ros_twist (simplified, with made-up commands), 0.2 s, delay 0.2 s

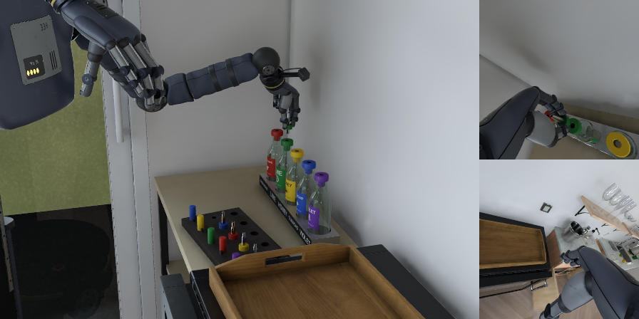R 456 -255 565, 0 0 -100, 100 0 0, 96, tips 15 -12 123, 21 106 124, 4 106 125, -13 107 122, -28 104 102. L 434 651 240, 0 0 -100, -17 -98 0, 15, tips 15 -32 124, 24 -61 125, 7 -62 125, -10 -43 56, -22 -41 51. Base. Camera 938 -1048 819, -33 87 -36, 93 36 0

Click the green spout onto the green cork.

right_twist: {linear: {x: 0.000, y: 0.000, z: 0.000}, angular: {x: 0.00, y: 0.00, z: 0.00}}
right_gripper: {position: 0.096}
right_thumb: {thumb_x: 0.000, thumb_y: 0.000, thumb_z: 0.000}
right_index: {index_x: 0.000, index_y: 0.000, index_z: 0.000}
right_middle: {middle_x: 0.000, middle_y: 0.000, middle_z: 0.000}
right_ring: {ring_x: 0.000, ring_y: 0.000, ring_z: 0.000}
right_little: {little_x: 0.000, little_y: 0.000, little_z: 0.000}
left_twist: {linear: {x: 0.001, y: -0.004, z: -0.001}, angular: {x: 0.00, y: 0.00, z: 0.00}}
left_gripper: {position: 0.000}
left_thumb: {thumb_x: 0.000, thumb_y: 0.000, thumb_z: 0.000}
left_index: {index_x: 0.000, index_y: 0.000, index_z: 0.000}
left_middle: {middle_x: 0.000, middle_y: 0.000, middle_z: 0.000}
left_ring: {ring_x: 0.000, ring_y: 0.000, ring_z: 0.000}
left_little: {little_x: 0.000, little_y: 0.000, little_z: 0.000}
cmd_vel: {linear: {x: 0.000, y: 0.000}, angular: {z: 0.00}}
